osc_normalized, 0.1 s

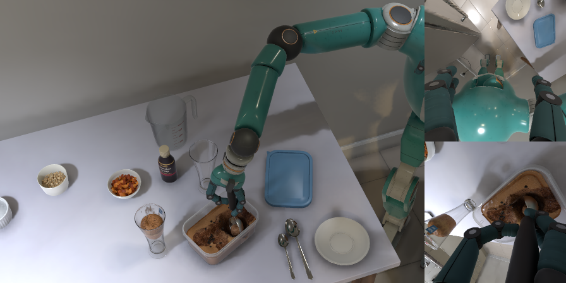R 676 -486 887, 35 -24 -91, -45 80 -38, 16, tips 0 25 116, 12 58 145, -12 58 146. L 306 -32 1231, -1 0 -100, 0 -100 0, 126, tips 0 75 145, 12 -74 147, -12 -74 147. Camera 1497 54 2443, -51 -33 -79, -47 88 -6

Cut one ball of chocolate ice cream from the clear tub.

[0.013, 0.020, 0.001, -0.026, 0.011, 0.107, 1.00, 0.000, 0.000, 0.000, 0.000, 0.000, 0.000, 0.000, 0.000, 0.000, 0.000, 0.000, 0.000, 0.000, 0.000, 0.000, -1.00, 0.000, 0.000, 0.000, 0.000, 0.000, 0.000, 0.000, 0.000, 0.000]
